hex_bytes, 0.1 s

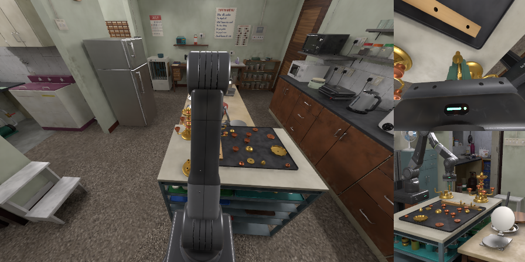R 81 564 588, -10 99 -6, 44 0 -90, 9. Base. Camera 679, 0 61 79, 100 0 0

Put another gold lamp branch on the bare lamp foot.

7028228427D88036FFFFF800800800
